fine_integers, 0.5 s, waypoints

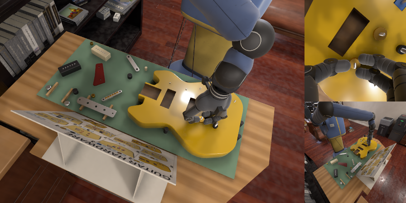R 746 244 58, 1 0 -100, -72 70 -1, 11, tips 0 -20 159, 15 15 161, -15 12 160. Base. Camera 1154 244 716, -47 -24 -85, -56 82 8
74647,24367,5810,-12173,28886,-64,1107,0,-2038,15871,1517,1488,16064,-1517,1150,15957,0,0,0

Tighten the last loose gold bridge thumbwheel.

74570,24212,6028,-17687,25979,-80,1790,0,-2399,15900,1517,1917,16093,-1517,1556,15987,-6,-3,1
